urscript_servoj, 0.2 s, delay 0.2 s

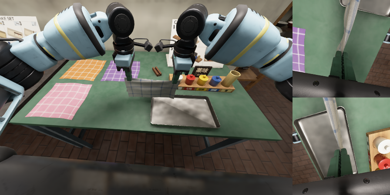R joints 123 24 -80 90 92 -101 -23, 536 -97 166, 0 0 -100, 100 -2 0, 2. L joints 122 24 -79 89 92 -102 -26, 541 105 165, -1 0 -100, -100 2 1, 2. Torso joints 364. Base. Head 4 52. Camera 204 5 458, 61 4 -79, 7 -100 0
servoj([2.1411, 0.4185, -1.3959, 1.5685, 1.6075, -1.7670, -0.3978]) # right
rq_move(250) # right
servoj([2.1283, 0.4274, -1.3783, 1.5520, 1.5985, -1.7830, -0.4593]) # left
rq_move(250) # left
set_torso([0.364])
set_base([0.000, 0.000, 0.0000])
set_head([0.0693, 0.9086])

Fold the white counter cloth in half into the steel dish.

servoj([2.1268, 0.5822, -1.3807, 1.6216, 1.5994, -1.7795, -0.5223]) # right
rq_move(248) # right
servoj([2.1412, 0.2384, -1.3957, 1.4036, 1.5861, -1.7673, -0.4103]) # left
rq_move(248) # left
